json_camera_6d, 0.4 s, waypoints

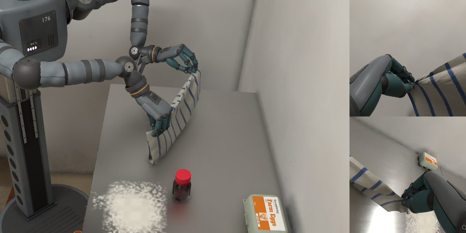R -50 36 1362, -8 78 62, 93 28 -23, 0, tips 14 38 125, 21 50 125, 4 47 126, -12 47 121, -27 49 109. L 64 -166 1603, 78 61 9, -51 56 65, 0, tips 15 -37 125, 22 -50 125, 4 -49 126, -12 -47 122, -28 -49 109. Camera 1010, 8 -78 -61
{"right": {"position": [-0.050, 0.036, 1.362], "rotation": [0.350, -0.556, 0.754, 0.933, 0.275, -0.230], "gripper": 0.000, "thumb": [0.014, 0.038, 0.125], "index": [0.021, 0.050, 0.125], "middle": [0.004, 0.047, 0.126], "ring": [-0.012, 0.047, 0.121], "little": [-0.027, 0.049, 0.109]}, "left": {"position": [0.064, -0.166, 1.603], "rotation": [-0.352, 0.557, -0.752, -0.510, 0.560, 0.653], "gripper": 0.000, "thumb": [0.015, -0.037, 0.125], "index": [0.022, -0.050, 0.125], "middle": [0.004, -0.049, 0.126], "ring": [-0.012, -0.047, 0.122], "little": [-0.028, -0.049, 0.109]}}

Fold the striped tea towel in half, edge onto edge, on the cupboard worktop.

{"right": {"position": [-0.067, 0.032, 1.369], "rotation": [0.350, -0.556, 0.754, 0.933, 0.276, -0.230], "gripper": 0.000, "thumb": [0.016, 0.056, 0.119], "index": [0.020, 0.039, 0.121], "middle": [0.005, 0.042, 0.123], "ring": [-0.012, 0.047, 0.121], "little": [-0.027, 0.050, 0.109]}, "left": {"position": [0.048, -0.174, 1.606], "rotation": [-0.351, 0.557, -0.753, -0.509, 0.561, 0.653], "gripper": 0.000, "thumb": [0.016, -0.053, 0.119], "index": [0.020, -0.039, 0.122], "middle": [0.005, -0.046, 0.124], "ring": [-0.012, -0.046, 0.122], "little": [-0.027, -0.049, 0.109]}}
